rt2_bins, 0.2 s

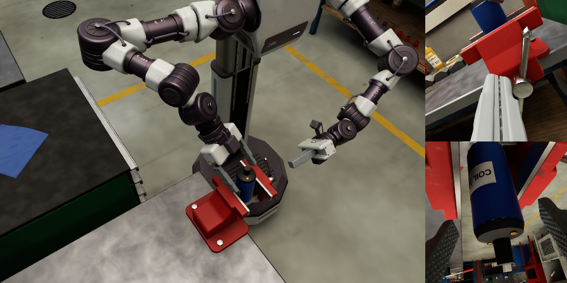R 421 -385 168, 56 25 -79, -40 92 0, 90. L 443 -220 98, 1 -100 0, -71 0 -71, 0. Camera 774 -729 950, -50 35 -79, 56 83 1

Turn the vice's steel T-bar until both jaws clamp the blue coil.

0 104 117 150 128 128 128 15 128 107 128 128 128 128 255
